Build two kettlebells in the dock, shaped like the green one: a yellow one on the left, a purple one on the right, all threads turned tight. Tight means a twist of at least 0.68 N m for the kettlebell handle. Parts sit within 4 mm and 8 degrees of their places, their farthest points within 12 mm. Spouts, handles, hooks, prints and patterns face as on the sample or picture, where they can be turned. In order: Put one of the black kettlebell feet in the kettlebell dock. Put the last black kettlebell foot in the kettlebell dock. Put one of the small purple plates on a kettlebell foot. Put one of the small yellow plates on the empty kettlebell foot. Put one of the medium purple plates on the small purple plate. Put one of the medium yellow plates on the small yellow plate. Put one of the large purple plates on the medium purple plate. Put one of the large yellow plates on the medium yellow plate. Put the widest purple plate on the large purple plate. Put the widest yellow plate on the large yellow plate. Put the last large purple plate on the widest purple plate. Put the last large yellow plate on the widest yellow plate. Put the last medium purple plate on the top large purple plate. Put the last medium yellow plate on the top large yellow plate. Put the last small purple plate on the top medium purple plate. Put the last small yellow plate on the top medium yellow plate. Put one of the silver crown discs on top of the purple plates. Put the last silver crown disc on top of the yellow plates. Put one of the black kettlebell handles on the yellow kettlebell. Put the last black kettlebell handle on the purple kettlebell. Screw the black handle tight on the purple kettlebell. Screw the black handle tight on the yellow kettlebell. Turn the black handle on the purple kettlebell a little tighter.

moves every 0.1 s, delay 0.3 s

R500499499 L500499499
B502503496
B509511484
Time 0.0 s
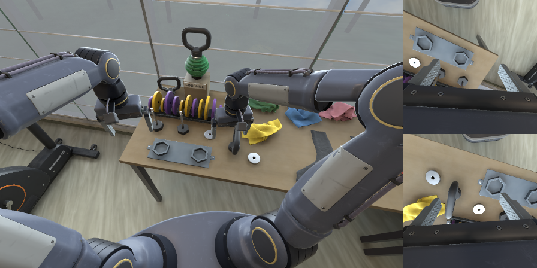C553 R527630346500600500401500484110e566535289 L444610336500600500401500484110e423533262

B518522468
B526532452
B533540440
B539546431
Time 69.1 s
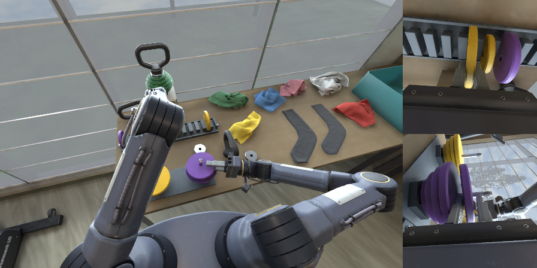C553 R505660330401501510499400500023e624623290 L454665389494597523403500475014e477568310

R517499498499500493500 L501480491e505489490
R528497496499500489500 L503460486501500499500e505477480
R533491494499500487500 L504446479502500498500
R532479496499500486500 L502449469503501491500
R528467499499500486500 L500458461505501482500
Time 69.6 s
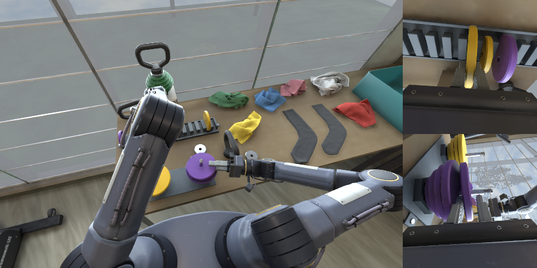C553 R511660329401511510489401501023e626613287 L455659385495597523403501475014e478563305

R508471506501499484500 L495475455506501473500
R487480513502498482500 L493487452507501468500e423464471
R466492522504498481500 L492495451507501467500
R453500527505498480500 L494493452507501467500
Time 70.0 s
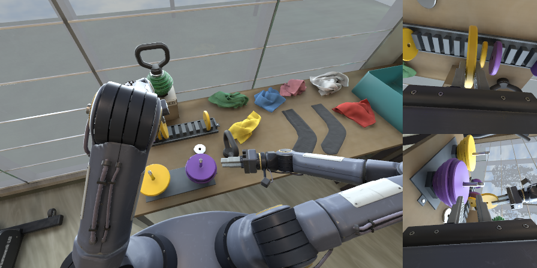C553 R521650330406532509468405502022e621583283 L455643371517594529406524477014e463544292

R449504527505498480500e451474555 L494492454507501469500
R453504525505498481500e447475547 L494492459507501471500
R456504524505498482500e440473540 L495493461507501472500
R458503524505499483500e432471532 L494492463506501473500
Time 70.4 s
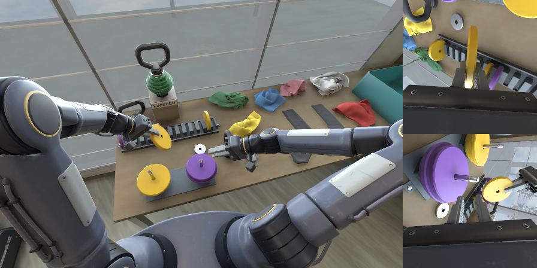C553 R505649340418556508443418495022e605568301 L453642352556575536425564482014e434538283

R458502523505499484500e428472524 L494492463506501474500
R457502523504498484500e426477518 L494492462506501474500
R456502524505498482500e424483514 L493492460506501472500
R454502524505498481500 L492493462506501472500
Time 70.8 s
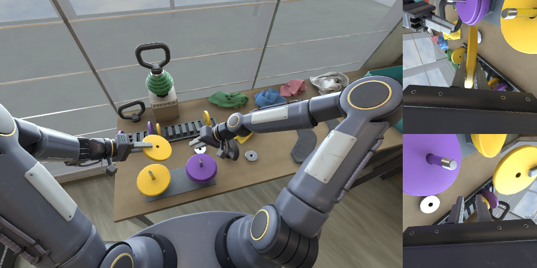C553 R487651350433574511426434489022e579557315 L450640337579547540454588489014e420542283

R450501527505498480500 L493498465506501475500
R446502530506498478500 L495505470505501479500
R445502530506497478500 L497512482503501486500
R447501529506497478500 L500514491
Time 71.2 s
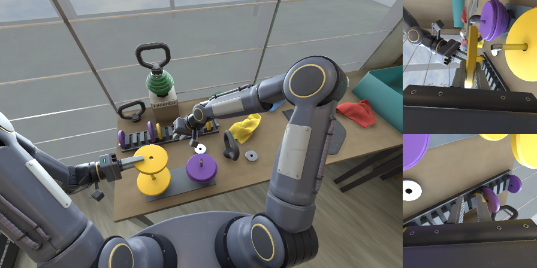C553 R468652362454588514411457482022e547552320 L447639322590513542487599497014e406555291

R452501527505498480500 L502508497
R457502523505498483500
R472507516503499489500 L502497498501500497500
R484510510502499493500
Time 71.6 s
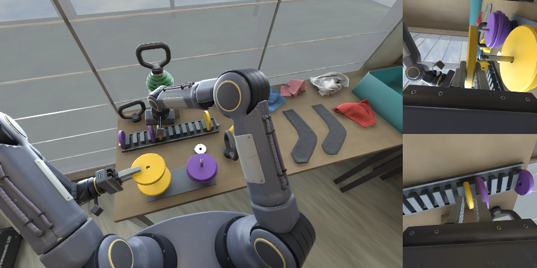C553 R447653375483596520403488477022e514562320 L446645317591503541497600499014e400565296

R494507505
hold
L502496499
hold
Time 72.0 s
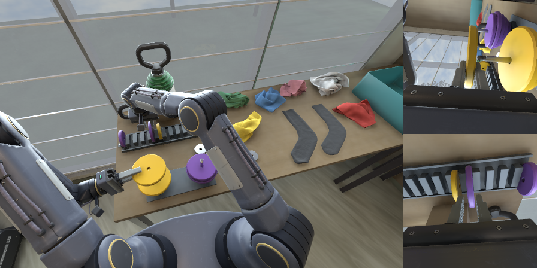C553 R438656380494597523403500476022e501574320 L446645317591502541498600500014e399566297

R501501499
R501506500 L502498499
R501512502500499500500 L502500500
R501518504 L502505500
R500522505 L502509499
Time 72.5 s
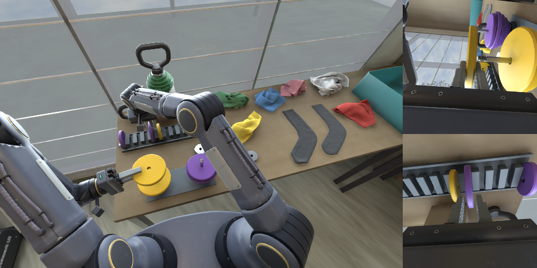C553 R438657380494597523403500475022e500575320 L446645317591502541498600500014e399566297

R500521504 L501516499
R500515503 L501523499e493529515
R501508501 L502525500
L502523500
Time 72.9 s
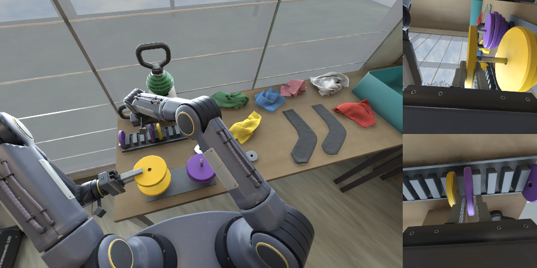C553 R438665382494597523403500475022e499580323 L446650317591501541499600500014e398571299

L502514499
hold
hold
hold
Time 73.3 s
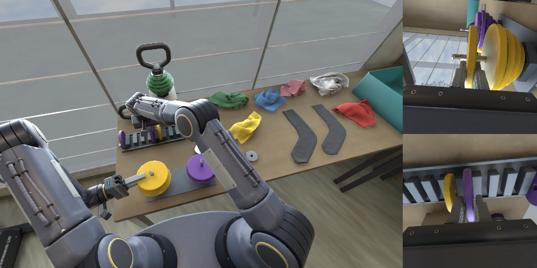C553 R438668383494597523403500475022e498582323 L446660317591502541498600500014e395581304

hold
hold
R502498499
hold
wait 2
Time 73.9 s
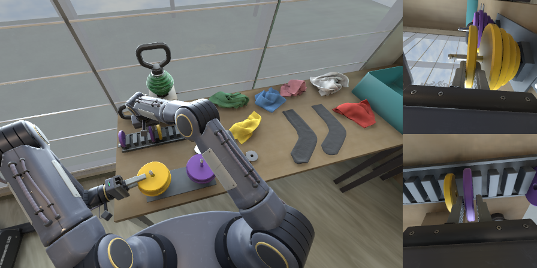C553 R438668382494597523403500475022e498582323 L446660317591502541498600499014e395582304

R501499499501500500478 L502498500501500498510
L502498500501500498508
hold
hold
hold
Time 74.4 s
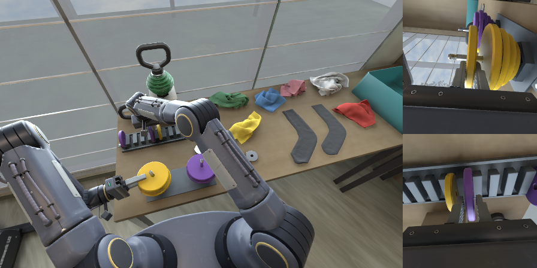C553 R438668382494597524403500475022e498581323 L446660317591502541498600500014e395582304

hold
R501498499
R502490496
R503479492
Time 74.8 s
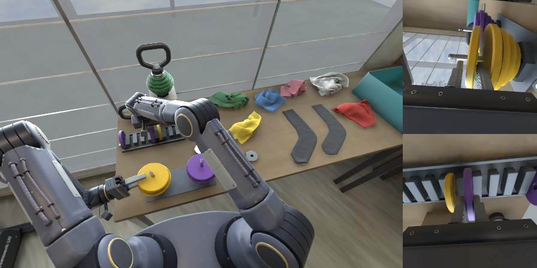C553 R438668383494597524403500475014e498581323 L446660317591501541499600500024e395582304

R505460486500500502500
R509445480500500504500e523459491 L500498499500500500500
R519446474499501510500e542449491 L494499496498500504500
R530459470497501518500e560447493 L486500492496499508500
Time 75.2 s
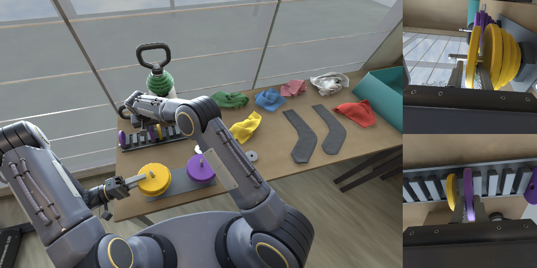C553 R439661379494597523403500475014e501575321 L447660317591500541500600500024e395582304

R541476467495501525500 L478499488495499512500
R545486466494502529500 L473497487494500514500
R544493467493502529500 L478493491494500514500
R541493471494502528500e581498503 L486489496494500514500
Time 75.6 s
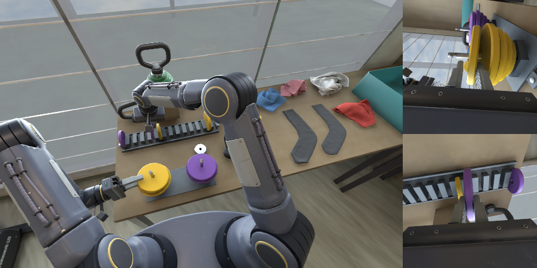C553 R449645368471594519406476476014e524554317 L441660315590511541489599495023e396576301

R539493474495502526500e578509503 L496489503495500513500
R536493477496502523500e575519503 L508491511497500511500
R534493479496502522500e577531504 L516494517498499510500e527476497
R532493480496501522500e577541501 L521494520499499510500
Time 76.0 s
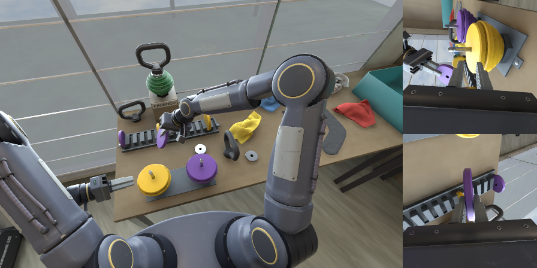C553 R465644356438578512422441482014e557551318 L435657314586532539470595488022e402562295

R532493479496501522500e579551495 L523494523499499511500
R533492477496501522500e578560487 L526494527499500512500
R535492477495502523500e573565477 L528494529499500513500
R539492475495502526500e570570463 L532494533499499514500
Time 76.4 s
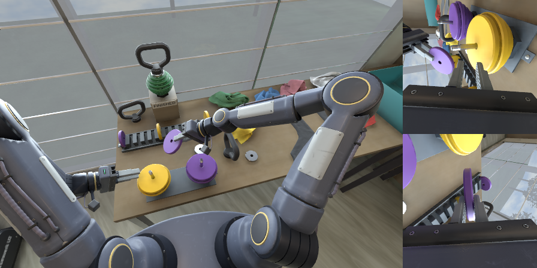C553 R478642347418557510443419487014e588566318 L442654322580545539457589485022e413552293

R544491472494501529500e566577448 L536494537498499516500
R544493473495501529500e554573441 L539494541498499518500
R539499476496502526500e536565444 L541494545498499520500
R525509482497501518500 L541497545498499520500
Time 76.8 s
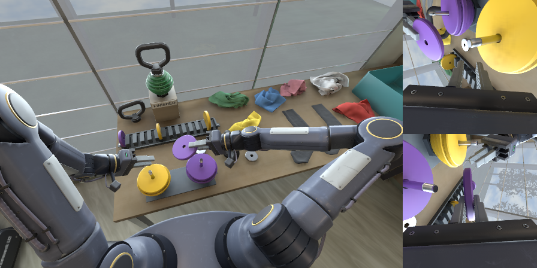C553 R494640337404526509473404495014e616593303 L455652335569561538440578483022e427543289

R512516489498500510500 L541497546498499520500
R502514495 L541499546499498520500
R499505497 L541500545499498519500e580517508
L541501545498499519500e589529507
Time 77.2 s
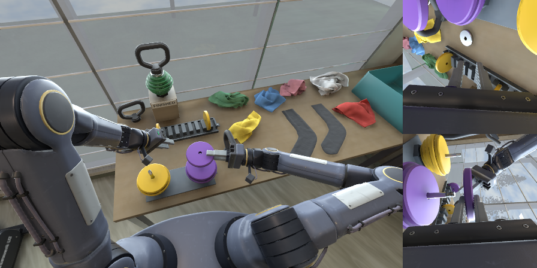C553 R506643331401501510499400500014e626613287 L472650355549579536421558480022e448540288

L541502545498499520500
L541503546498499520500
L539504545498499520500
L536505543498498519500
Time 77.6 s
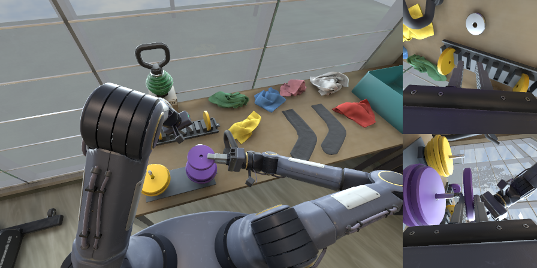C553 R506645330401501510499400500014e626615287 L489651374524591535408533478022e482551291

L534505538499498516500
L525507529500499512500
L515511519500500507500
L506510510500500503500
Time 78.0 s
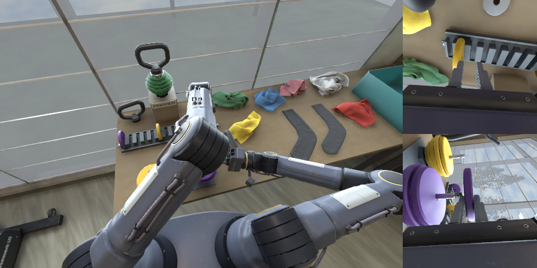C553 R506645330400501510499400500014e626615287 L505653391498595532403507475022e501575297

L502504504
hold
hold
L499500499
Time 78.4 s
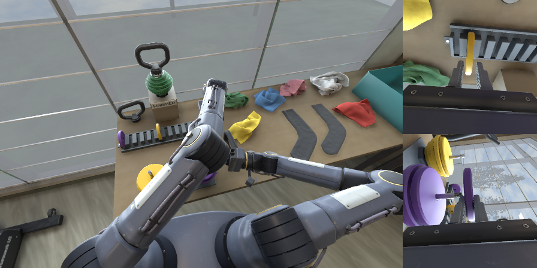C553 R506645330400501510499400500014e626615287 L509657397492595531403499475022e501585303

R498499499 L498505501
R498501499 L497511503
R498505499 L497518505
R499509499 L497521507
R499513499 L497519506
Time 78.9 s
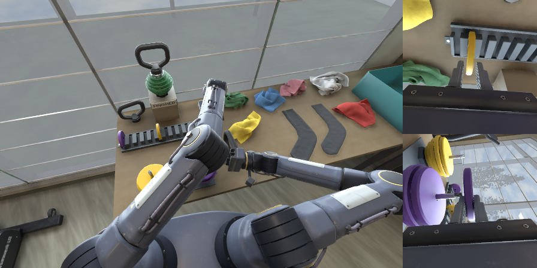C553 R505645330400501510499400500014e626615287 L509659398492595531403500475022e501587304

R499515499 L497514504
R499516499 L499507501
R498515499
R498509499
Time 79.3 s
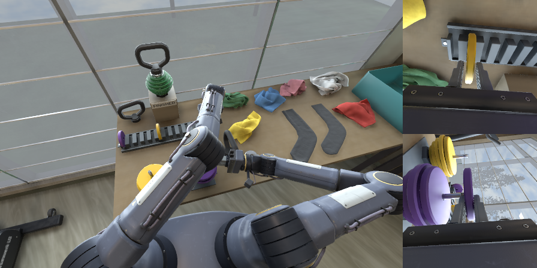C553 R505650330400501509499400500014e625619288 L508667400492595531403500475022e499592307

hold
hold
hold
L499498499500500500478
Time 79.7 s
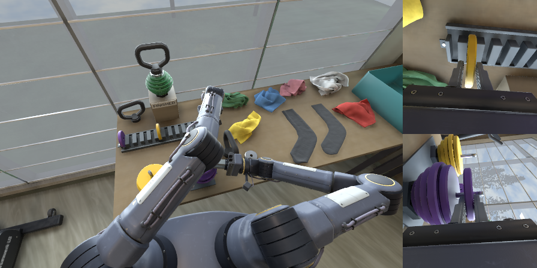C553 R505656330400501510499400500014e625623288 L508668401492595531403500475022e499593307

hold
hold
hold
hold
hold
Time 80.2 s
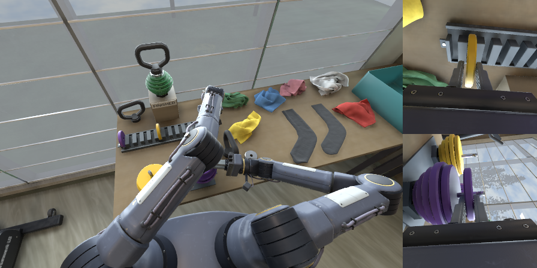C553 R505656330400501510499400500014e625623288 L508668401492595531403500475014e499593308

L499494497e503500497
L500485494
L502468488501500500500
L502450481502500499500
L497444473502500495500
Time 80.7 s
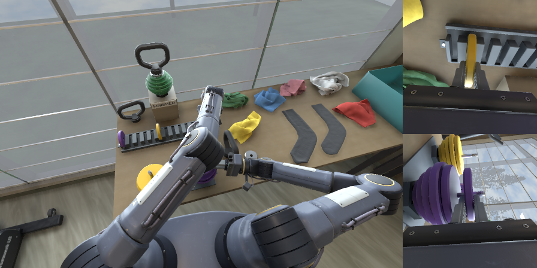C553 R505656330400501509499400500014e625623288 L508667400492595530403500475014e500592306

L487455466503501489500
L477469460504501482500e483437467
L470483456504502478500e463437474
L465491455504502475500e439438485
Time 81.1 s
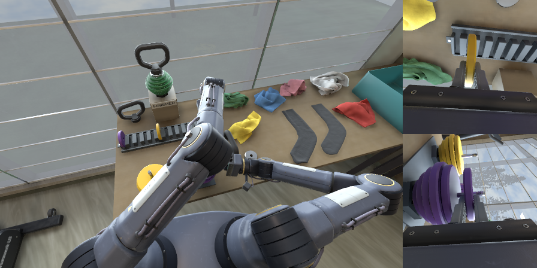C553 R505656330400501510499400500014e624623288 L507649390500594533403508476014e501572295

L460494450504502473500
L459493449505502472500
L458492447505502471500e393470496
L458491448505502471500e408486495
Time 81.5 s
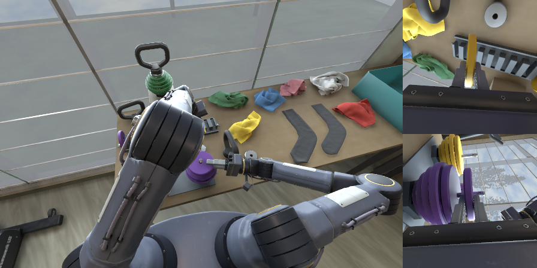C553 R505656330400501510499400500014e625623288 L494645372533587538411542480014e478547288

L460490449506503471500e429499496
L460489450507503471500
L459489451506502471500
L457489449506502470500
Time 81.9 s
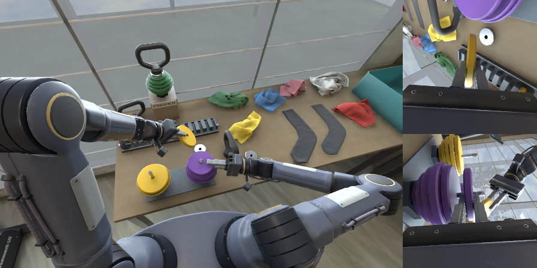C553 R506657330400501510499400500014e625623288 L477643351565564541435575486014e440539286

L457489450506502470500
L457491450506502470500
L461496455505502473500
L469503464504502478500
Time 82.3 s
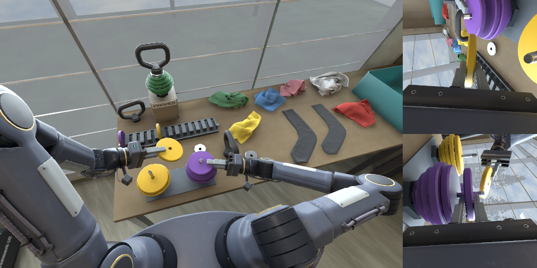C553 R506656330400501510499400500014e625623288 L460640331585531543469595494014e419546289

L482511478503502486500e472543521
L492515488502501492500e484535519
L498510495501501496500
hold
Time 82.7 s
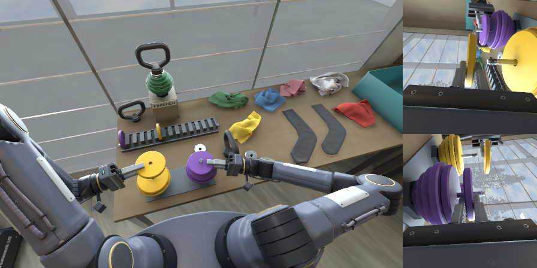C553 R506656330400501510499400500014e626623288 L448642317591503542496600500014e403562297

hold
hold
L500498499501500497500
L499501499
L499505499
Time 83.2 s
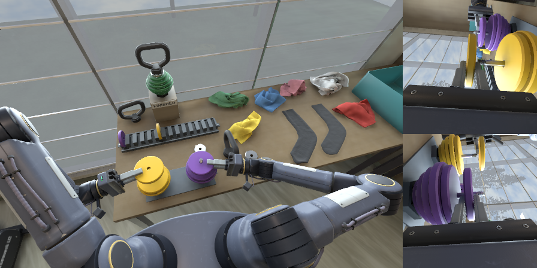C553 R506656330400501510499400500014e625623288 L447645316591502542498600500014e401567300

L499509499
L500513499
L500517499
L501518499
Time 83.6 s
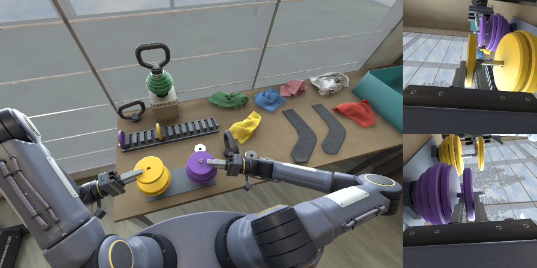C553 R506656330400501510499400500014e625623288 L447647316591500542500600500014e400570302

L500515499
L500509499
hold
hold
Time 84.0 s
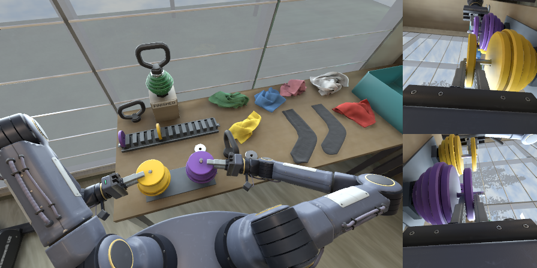C553 R506656330400501510499400500014e625623288 L447654316591500542500600500014e397578305

hold
R499498500500500502510 L501499499500500500510
R499498499500500502508 L501499499500500499508
hold
hold
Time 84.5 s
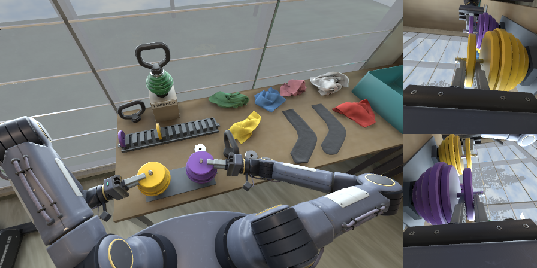C553 R506656330400501510499400500014e625623288 L447656316591501542499600500014e397579305

hold
R499499500
R503499500500500498500 L497498498500500501500
R510500499500500494500 L491499495498500505500
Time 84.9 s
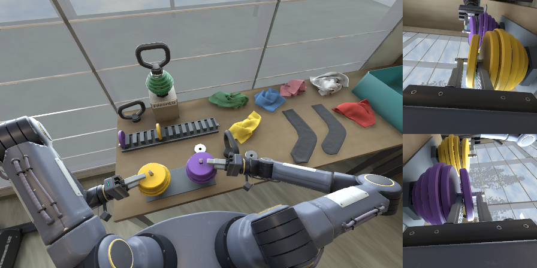C553 R506656330400501509499400500024e625623288 L447656316591501542499600500023e397579305

R519499497499500489500 L483499491496500510500e506480493
R527496496498501484500 L475498487493500514500
R526492498499501481500 L466491486492501517500
R517487503500500482500 L456480487492502518500
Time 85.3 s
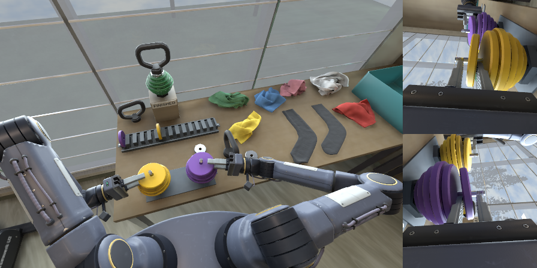C553 R508657330401506509494400500023e626615287 L445657315591506542494600498023e398575303

R496487512503501484500 L448473491493503516500e518455469
R474488522506502485500 L443471496495503514500e514467473
R456491528508502485500 L443471498496504512500e509478479
R446492530509502484500 L442471498496504511500e504485483
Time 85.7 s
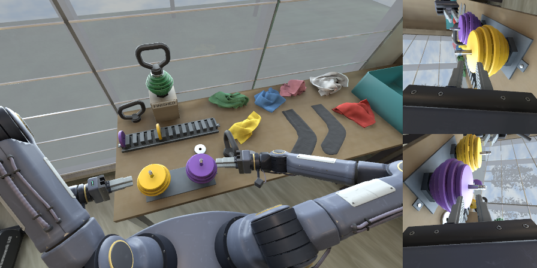C553 R516654331406531510469405501022e623589288 L430652311587532538471595488022e404557293

R444493530510502484500 L443471497496504510500e501491487
R447494526510502484500 L448474497497504509500e498497492
R451496523510502485500 L453476498497504508500e496500496
R455498520509502486500 L457478498498503508500e495503499
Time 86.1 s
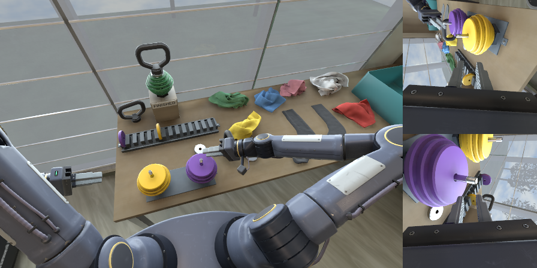C553 R498650342415550517449414492022e605577309 L406640310582548531454587484022e407550285

R456499518508502487500 L459478498498503508500e492504497
R459500515508502488500 L462480498498503507500e488504493
R458501513508502488500 L463480498498503506500
R459502512507502488500 L466482498498502506500e487506496
